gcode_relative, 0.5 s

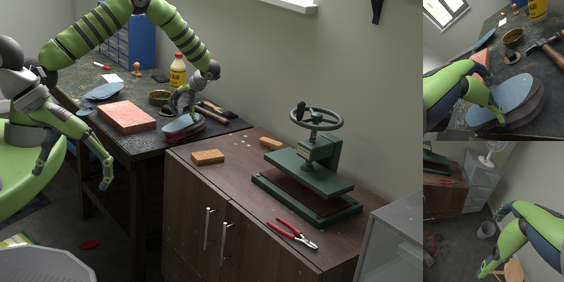R 448 -369 359, 0 0 -100, 100 0 0, 118, tips 15 -28 141, 23 110 144, 6 110 144. L 460 632 80, -3 1 -100, 89 -45 -4, 83, tips 15 8 143, 23 -90 144, 6 -90 143. Camera 824 -1127 849, -13 89 -44, 98 17 7

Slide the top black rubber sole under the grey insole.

T1 G91 G1 X-0.2 Y-0.3 Z0.0
T2 G91 G1 X13.4 Y36.9 Z6.5 A-3.7 B-3.3 C-39.5 S84.0
